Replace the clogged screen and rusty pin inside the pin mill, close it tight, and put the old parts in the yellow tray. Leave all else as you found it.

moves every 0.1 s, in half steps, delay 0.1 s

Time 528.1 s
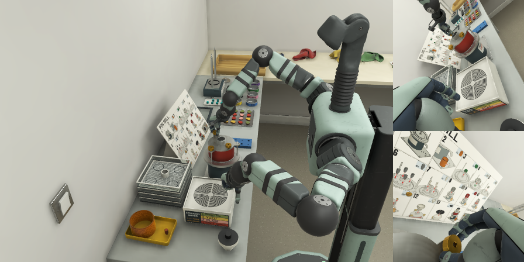C533 R514728589500600500452500587023t513521604i520556605m505557606r491536547e568631585 L523708462500600501532501405041t513498604i512424606m505463563r492466556e564647380

R502476502500468500500t499494500i500508500m500506500r500499502
R502464502500442500500t499493500i500508500r500499504
R506460495498418500500t500496500i500505500r500499504
R517468470498406500500r500499505
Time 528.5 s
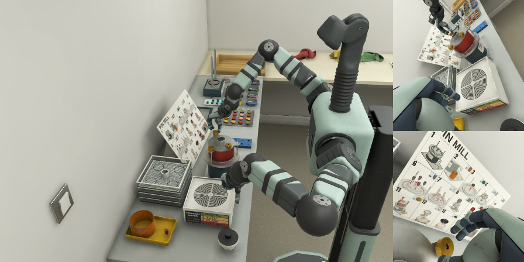C533 R514722589500600500422500563036t512515605i521563605m505563606r491535550e579626594 L523708462500600501532501405041t513498604i512424606m505463563r492466556e564647380

R530482443498402500500t501501500r500499504e581506564
R540494420500402500500r500499504e566518554
R541500409500402500500
R540502416500402500500i499500500
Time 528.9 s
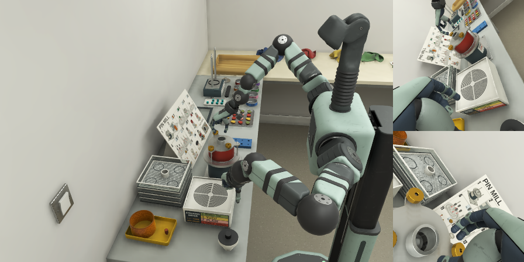C533 R521720574500600500400500498035t513516605i521564605m505563606r491534555e593628605 L524707462500600501532501405041t513498604i512424606m505463563r492466556e564647381

R533500430498406500500
R527500449498426500500
R519500468500452500500
R510502483500476500500
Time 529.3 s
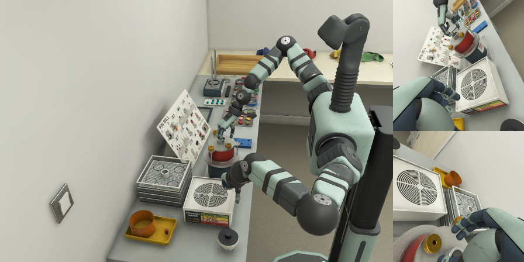C533 R527720563500600500415500448035t513516605i520564605m505563606r491534555e596630608 L523707462500600501532500405041t513498604i512424606m505463563r492466556e564647381

hold
hold
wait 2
R508508497
R514516495
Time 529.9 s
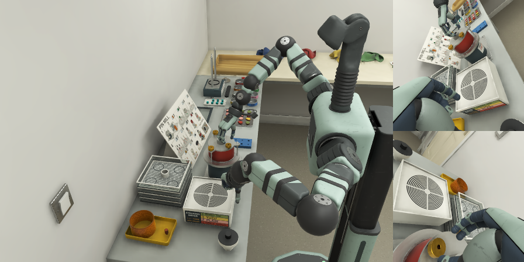C533 R527720562500600500417500445035t513516605i520564605m505563606r491534555e596631608 L523707462500600501532501405041t513498604i512424606m505463563r492466556e564647381

R512522497
R508524499
R504526500
R502522500
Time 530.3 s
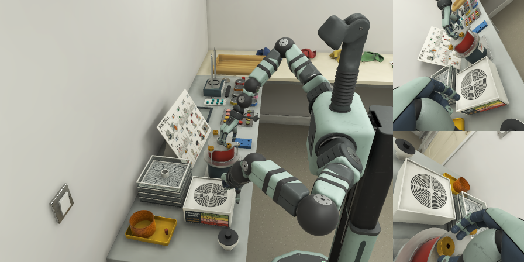C533 R529725561500600500416500445035t513516605i520564605m505563606r491534555e594633608 L523707462500600501532501405041t513498604i512424606m505463563r492466556e564647381

R502512500
hold
hold
hold
hold
